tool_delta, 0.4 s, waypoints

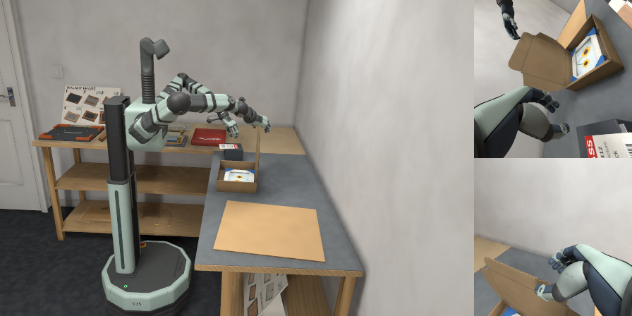R 138 496 1616, 3 70 71, 100 0 -4, 42, tips 13 12 104, 18 67 105, 3 66 105, -10 67 102. L 12 664 1962, 35 94 4, -59 18 79, 31, tips 13 -18 105, 20 -61 105, 6 -61 105, -9 -33 55. Base. Camera 831, 2 38 92, 100 -5 0

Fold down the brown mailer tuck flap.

R498499526500500501490t500505500i500495500m500495500r500496500 L500500500500500500499t500500500i500500500m501500500r500500500 B500500500
